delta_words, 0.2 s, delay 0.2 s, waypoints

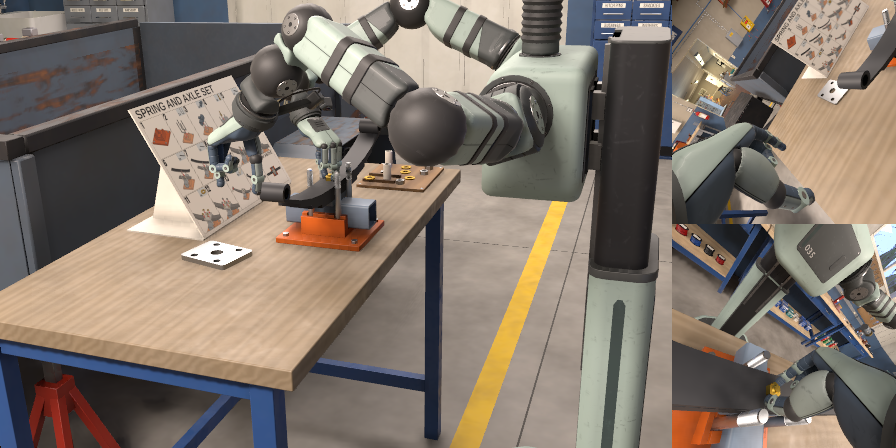R -28 459 1577, 2 100 -3, 59 -4 -80, 7, tips 12 25 105, 13 52 106, 5 36 62, -8 34 55. L -157 347 1159, -1 100 1, 81 1 -59, 39, tips 12 -4 104, 12 -75 106, 5 -36 62, -8 -33 55. Base. Camera 1388, -1 34 94, 100 3 0

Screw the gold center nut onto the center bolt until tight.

R down 2 away 1 cw 48 close 7t503518494i503479491m500500497r500500498 L tipaway 0 open 1t500501499m500500500r500500500 B500500500
